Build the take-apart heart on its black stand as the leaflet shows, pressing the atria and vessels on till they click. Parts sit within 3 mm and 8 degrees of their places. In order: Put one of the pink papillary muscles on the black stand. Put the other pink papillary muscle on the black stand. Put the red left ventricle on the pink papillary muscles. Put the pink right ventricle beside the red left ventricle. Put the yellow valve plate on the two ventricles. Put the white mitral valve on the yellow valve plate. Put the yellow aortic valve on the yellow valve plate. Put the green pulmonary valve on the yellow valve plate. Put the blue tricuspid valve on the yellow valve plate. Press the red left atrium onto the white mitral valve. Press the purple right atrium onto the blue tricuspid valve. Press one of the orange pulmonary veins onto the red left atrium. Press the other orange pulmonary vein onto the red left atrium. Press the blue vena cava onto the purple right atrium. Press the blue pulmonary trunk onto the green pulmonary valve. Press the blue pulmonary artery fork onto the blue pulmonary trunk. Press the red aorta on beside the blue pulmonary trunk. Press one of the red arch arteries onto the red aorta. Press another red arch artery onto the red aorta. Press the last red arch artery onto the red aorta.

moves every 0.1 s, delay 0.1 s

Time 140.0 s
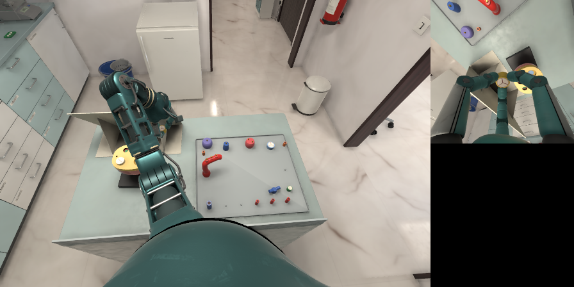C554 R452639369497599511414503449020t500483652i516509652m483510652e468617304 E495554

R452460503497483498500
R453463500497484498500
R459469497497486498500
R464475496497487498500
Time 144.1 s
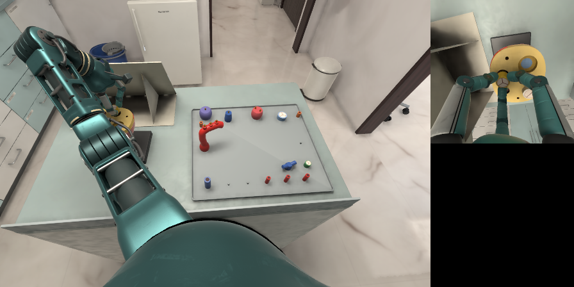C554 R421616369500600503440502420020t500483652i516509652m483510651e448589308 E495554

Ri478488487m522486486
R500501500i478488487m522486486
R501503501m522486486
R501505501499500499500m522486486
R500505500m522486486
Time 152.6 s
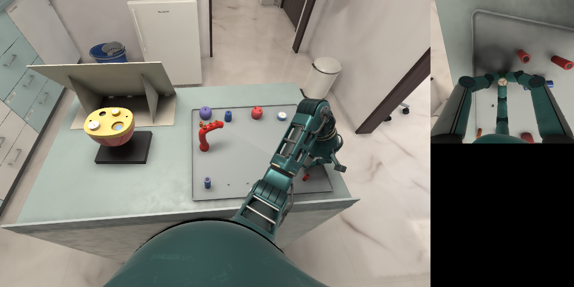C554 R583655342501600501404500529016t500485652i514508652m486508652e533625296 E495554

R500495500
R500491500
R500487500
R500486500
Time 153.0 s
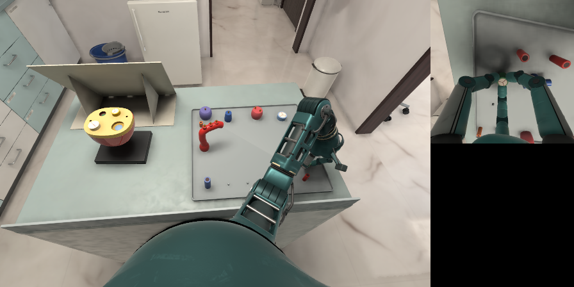C554 R583654342501600501404500528015t500485652i514508652m486508651e533624296 E495554

R500491500
hold
hold
R500491500
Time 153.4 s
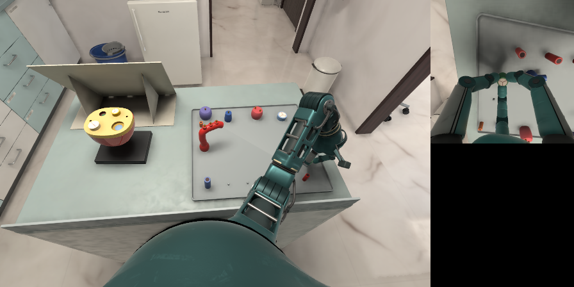C554 R583650342501600501404500528015t500485652i514508652m486508651e534623297 E495554

R499481501
R497471503502499498500
R494465506504498496500
R489458511508496493500
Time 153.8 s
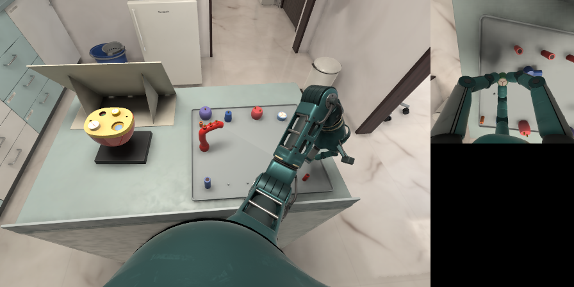C554 R582643342502600502404501528015t500485652i514508652m486508651e535621299 E495554

R483453516511494491500
R476453521512492491500
R470454527512490491500
R465457530511489493500
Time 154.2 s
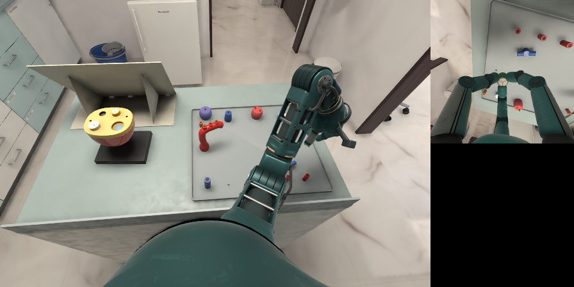C554 R576624349512598517403509521015t500485652i514508652m486508651e531618304 E495554

R461461532509488494500
R458466532506487496500
R455469531504487497500
R452473530503487498500
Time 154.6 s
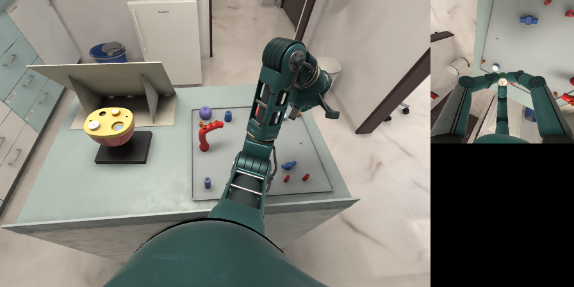C554 R560607363517593532401516506015t500485652i514508652m486508651e522613312 E495554

R450475529502487499500
R448478527501486500500
R446480525500486500500
R444482523499486500500
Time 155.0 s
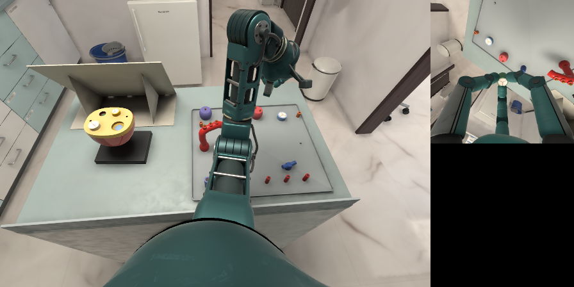C554 R539597375512592537403518487015t500485652i514508652m486508651e511605320 E495554

R442484520498486500500
R441487517497486500500
R439488515497486500500
R439490512497486500500
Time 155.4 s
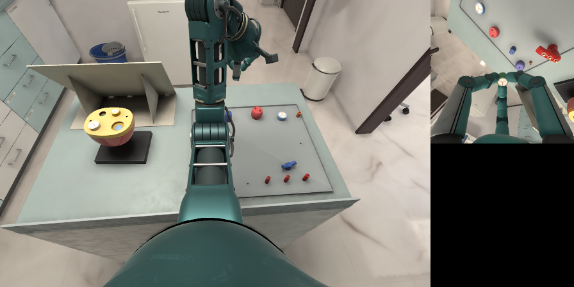C554 R515590383505593536407518467015t500485652i514508652m486508651e497597324 E495554

R438491510496486500500
R437493507494486500500
R436495504494486499500
R437497500493486499500
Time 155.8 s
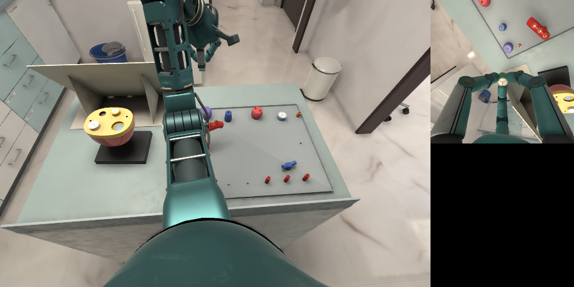C554 R489586388499595530416516448015t500485652i514508652m486508651e482589325 E495554

R437499498493486499500
R437501495492486498500
R437503492492486498500
R438505489492487498500
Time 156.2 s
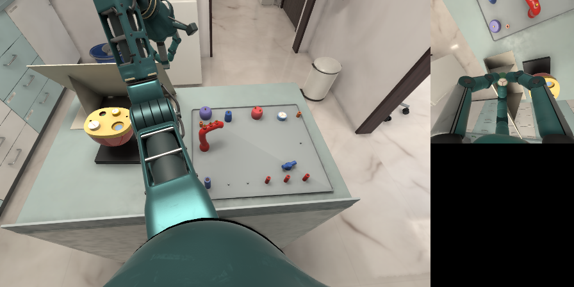C554 R462586387497598519429511431015t500485652i514508652m486508651e468581323 E495554

R438508487492487497500
R439512484492487497500
R442515482493487497500
R444521479494487498500
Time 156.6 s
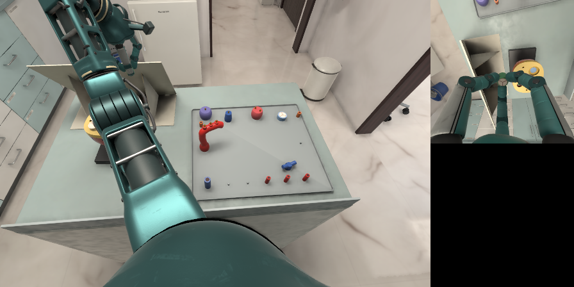C554 R439589382499600507442505419015t500485652i514508652m486508651e455572318 E495554

R449526479496488498500
R457532481498491499500
R468535485499493500500
R480536490500495501500
